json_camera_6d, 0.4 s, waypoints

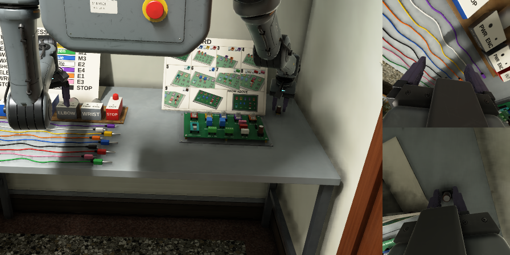R 360 -84 1621, 1 71 70, 98 14 -16, 30. L -473 -72 1345, -5 88 47, 76 -27 59, 94. Base. Camera 696, 5 -88 -47
{"right": {"position": [0.360, -0.084, 1.621], "rotation": [0.215, -0.688, 0.693, 0.977, 0.143, -0.160], "gripper": 0.030}, "left": {"position": [-0.473, -0.072, 1.345], "rotation": [-0.649, -0.387, 0.655, 0.759, -0.271, 0.592], "gripper": 0.094}, "base": [0.000, 0.000, 0.000]}

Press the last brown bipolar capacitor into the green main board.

{"right": {"position": [0.360, -0.081, 1.623], "rotation": [0.214, -0.690, 0.692, 0.977, 0.142, -0.161], "gripper": 0.007}, "left": {"position": [-0.473, -0.072, 1.345], "rotation": [-0.649, -0.387, 0.655, 0.759, -0.271, 0.592], "gripper": 0.094}, "base": [0.000, 0.000, 0.000]}
